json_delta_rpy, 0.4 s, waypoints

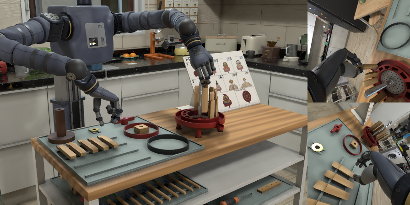R 497 -329 100, 13 -4 -99, 31 95 0, 30, tips 15 24 124, 24 69 125, 6 69 125, -9 40 66, -21 39 60. L 718 -32 219, 22 27 -94, -66 75 6, 3, tips 15 -39 125, 21 -58 123, 4 -57 121, -10 -40 66, -21 -39 59. Base. Camera 1328 -1183 499, -57 78 -27, 81 59 0

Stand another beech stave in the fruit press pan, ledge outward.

{"right": {"position": {"x": 0.0, "y": 0.0, "z": -34.0}, "rotation": {"roll": 0.0, "pitch": -0.1, "yaw": 0.1}, "thumb": {"thumb_x": 0.0, "thumb_y": 0.1, "thumb_z": 0.0}, "index": {"index_x": -0.1, "index_y": 0.4, "index_z": 0.0}, "little": {"little_x": 0.2, "little_y": 0.0, "little_z": 0.1}}, "left": {"position": {"x": -9.9, "y": 10.1, "z": -22.0}, "rotation": {"roll": -0.1, "pitch": 0.0, "yaw": 0.0}, "grip": 0.00, "thumb": {"thumb_x": 0.4, "thumb_y": -13.3, "thumb_z": -4.7}, "index": {"index_x": 0.0, "index_y": 4.9, "index_z": -1.6}, "middle": {"middle_x": 0.4, "middle_y": 4.6, "middle_z": -2.1}, "ring": {"ring_x": -0.1, "ring_y": -0.3, "ring_z": 0.7}, "little": {"little_x": -0.5, "little_y": 0.1, "little_z": -0.4}}, "base": {"forward": 0.7, "left": 0.0, "turn_left": 0.0}}
